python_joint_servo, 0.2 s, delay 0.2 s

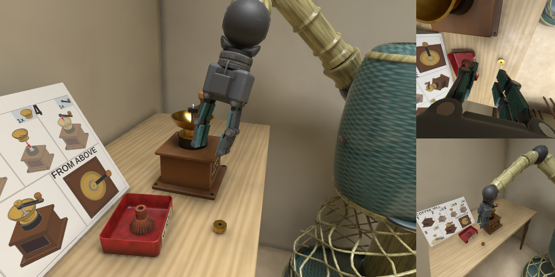R joints 133 0 70 100 -60 -55 19, 588 310 183, 21 21 -95, -93 35 -13, 42. Torso joints 458. Camera 558 778 388, 8 -92 -39, -99 -10 3
arm.servo_j([2.328, 0.003, 1.216, 1.741, -1.050, -0.967, 0.330])
arm.gripper.move(0.042)
torso.move(0.458)

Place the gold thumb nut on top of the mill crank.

arm.servo_j([2.197, -0.165, 1.186, 1.580, -0.923, -1.117, 0.316])
torso.move(0.459)
